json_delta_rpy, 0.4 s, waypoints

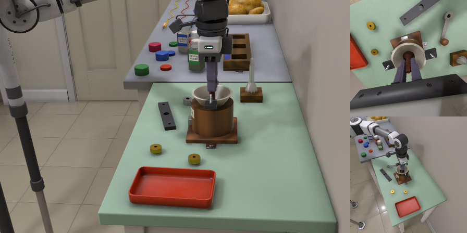R 738 -278 126, 0 0 -100, 21 98 0, 13. Camera 637 -1213 512, 1 90 -44, 100 -4 -5

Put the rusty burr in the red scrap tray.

{"arm": {"position": {"x": -5.1, "y": -8.4, "z": 74.4}, "rotation": {"roll": -0.9, "pitch": -3.1, "yaw": 0.0}, "grip": 0.00}}
